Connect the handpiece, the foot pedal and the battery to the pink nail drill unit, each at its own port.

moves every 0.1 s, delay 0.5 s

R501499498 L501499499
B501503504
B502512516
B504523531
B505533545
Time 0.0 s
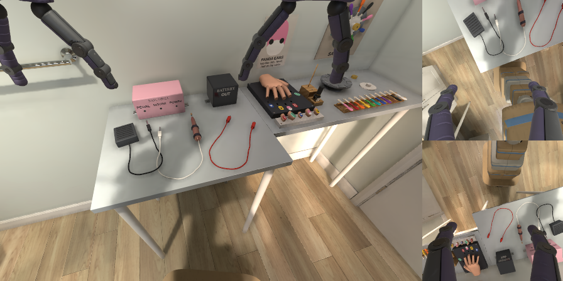C546 R531535320500600500400500507126t500426646i500574647e549481263 L442536317500600500600500493126t500575646i500426647e421474264 E504546

B506541556
B506548564
B507552569
B507553571
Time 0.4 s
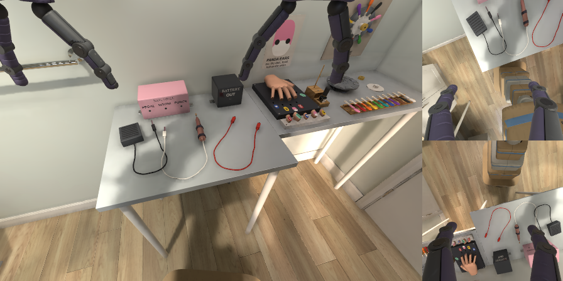C546 R531535320499600500400500507126t500426646i500574647e547481264 L441535317500600500600500493126t500575646i500426647e420474264 E504546

B506550567
B506544559
B505537550
L504498498 B504527537
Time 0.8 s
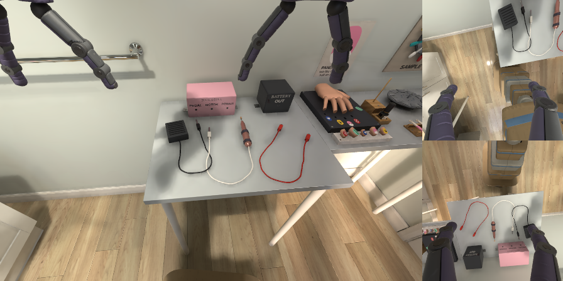C547 R531535320500600500400500507126t500426646i500574647e548481263 L442536317500600500600500493126t500575646i500426647e421474264 E504546

B503517522
hold
R503500499
hold
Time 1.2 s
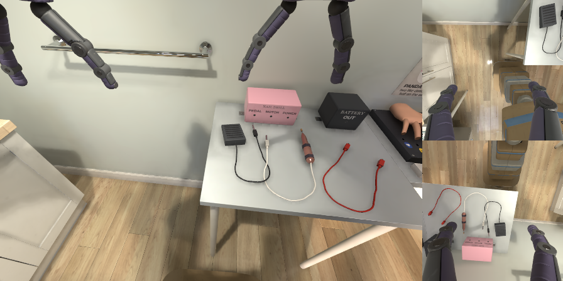C547 R532535320501600500400501507126t500426646i500574647e552481261 L442536317501600500600499493126t500575646i500426647e425474264 E504546

hold
hold
hold
hold
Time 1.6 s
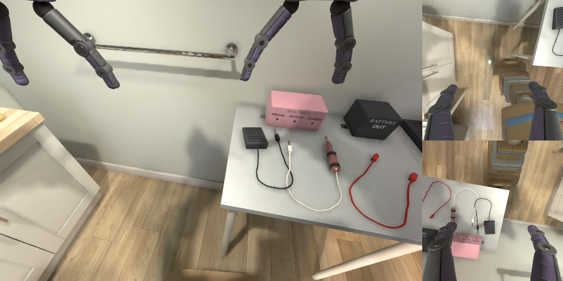C547 R532535320500600500400500507126t500426646i500574647e550481263 L443536317500600500600500493126t500575646i500426647e423474264 E504546

hold
E495498
E475492
E443482
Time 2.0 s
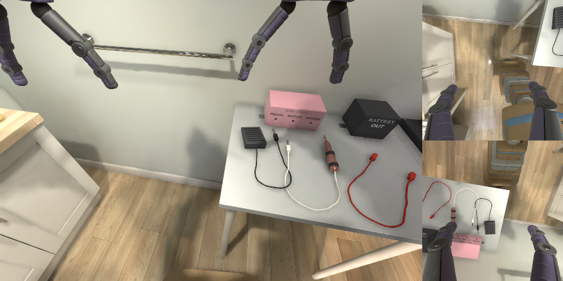C547 R531535320500600500400500507126t500426646i500574647e548481263 L442536317500600500600500493126t500575646i500426647e421474264 E504546

E409471
E385463
E376460
E384463
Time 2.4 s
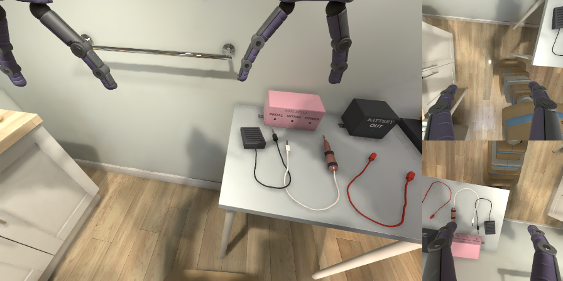C546 R529536321500600500400500504126t500426646i500574647e547482265 L439536315500600500600500496126t500575646i500426647e420474262 E502546

E407470
E443482
hold
hold
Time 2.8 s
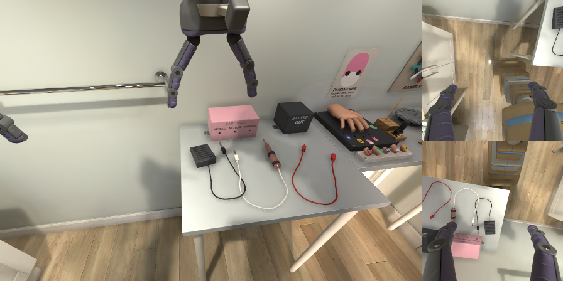C538 R488538324500600500408500461126t500426646i500574647e528484280 L409539280500600500592500539126t500575646i500426647e415477224 E477538

hold
hold
hold
hold
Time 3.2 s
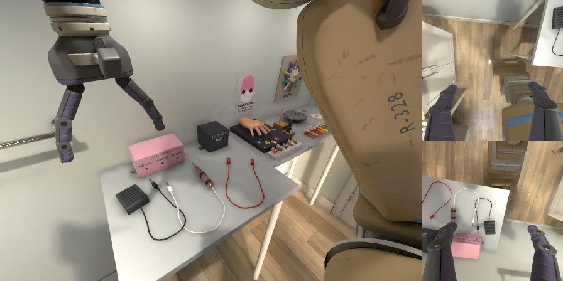C532 R459540314500600500425500434126t500426646i500574647e511487286 L398541249500600500575500566126t500575646i500426647e421479197 E459532

R502509506501501501500t500505500i500494500
R503520512503502503500t500512500i500488500e513498529
R505531519505502504500t500512500i500489500e522499545
R505539525507503506500t500510499i500490499e523506552
R504542527507503507500t500507500i500489500e519513549
R504543527508503507500t500505500i500489500e515517542
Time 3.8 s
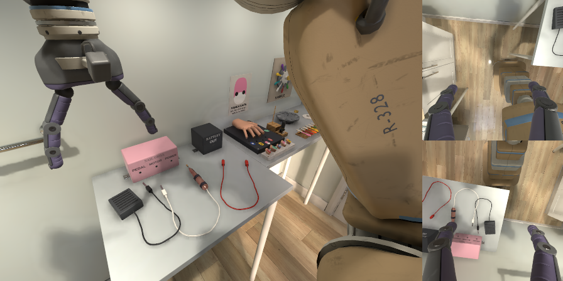C532 R458541314500600500425500433126t500426646i500574647e511487288 L398541247500600500575500567126t500575646i500426647e421479196 E458532

R504544528508504507500t500505500i500488500e512518537
R504544528508504507500t500506500i500489500
R504545528508504506500t500507500i500489500
R504546528508503506500t500508500i500488500
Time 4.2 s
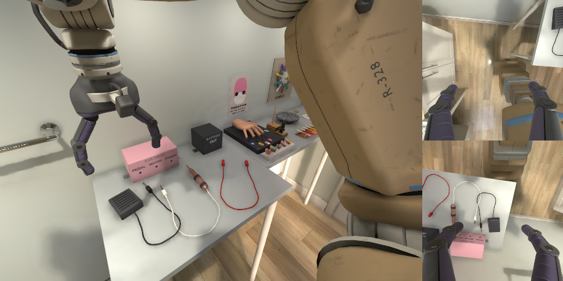C532 R459554322495600507423501436106t500439646i500561647e518487304 L398541248500600500575500567126t500575646i500426647e421479196 E458532

R503545528509503506500t500508500i500488500
R504545529509504506500t500508500i500488500e496525518
R504543528508504506500t500508500i500488500e496530519
R503540525508503505500t500508500i500488500e498537522
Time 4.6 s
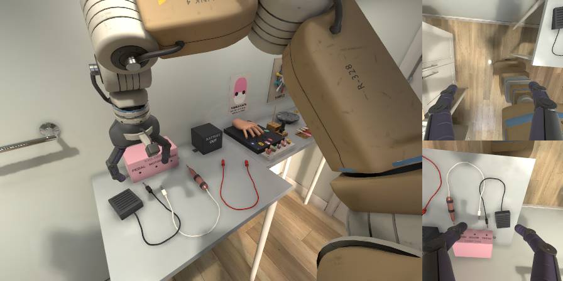C532 R460576336485597520419500441082t500447646i500546647e524497323 L398541247500600500575500567126t500575646i500426647e421479196 E458532

R503531520507502503500t500511500i500494500e499535519
R503520514505501502500t500512500i500494500e500527513
R502509507503501501500t500512500e500515507
Rt500502499i500497499
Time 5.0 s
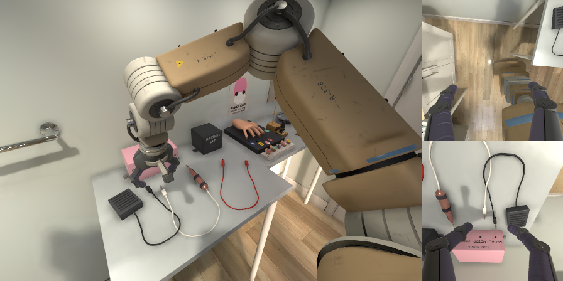C532 R461594347480593530417500445061t500456646i500534647e524505330 L398541247500600500575500567126t500575646i500426647e421479195 E458532

Rt500508497i500485495
Rt500505500i500499500
Rt500509499i500490497
Rt500516495i500481491
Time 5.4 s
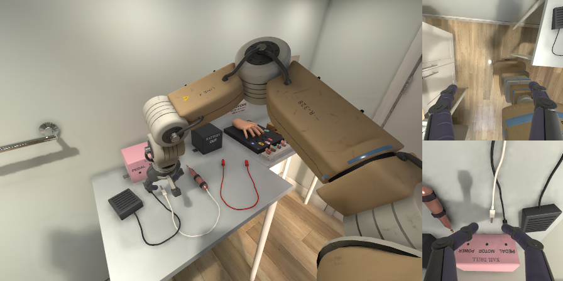C532 R461608356476589539415500448039t500468646i500524647e524519337 L398541247500600500575500567126t500575646i500426647e421479195 E458532

Rt500500501i500506502
Ri500512504
hold
hold
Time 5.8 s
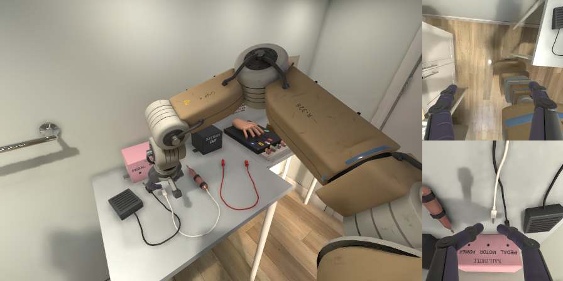C532 R461609357476588540415500448021t500478645i500515645e524520338 L398541247500600500575500567126t500575646i500426647e421479195 E458532

hold
hold
R501498498
R501497498
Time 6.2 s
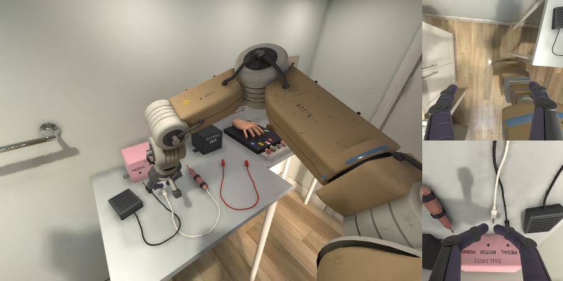C532 R461609357476588540415500448020t500481646i500517646e524520338 L398541247500600500575500567126t500575646i500426647e421479195 E458532

hold
hold
hold
R499505502500500501500
R498512504
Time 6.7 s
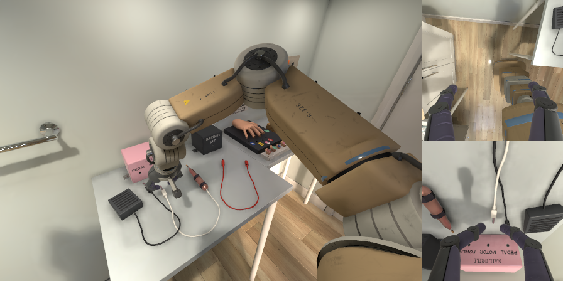C532 R461609357476588540415500448025t500479646i500521647e524520338 L398541247500600500575500567126t500575646i500426647e421479195 E458532

R499518504
R499519503
R500516501
R501512499
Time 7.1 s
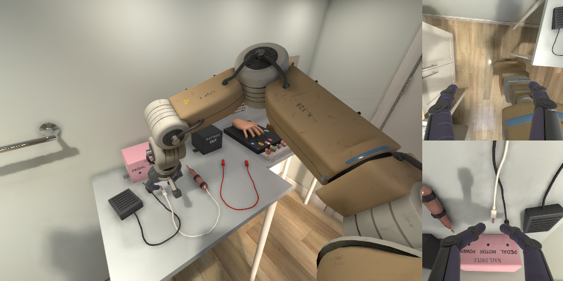C532 R461609357476588540415500448025t500479646i500521647e524520338 L398541247500600500575500567126t500575646i500426647e421479195 E458532

R501505499
hold
hold
hold
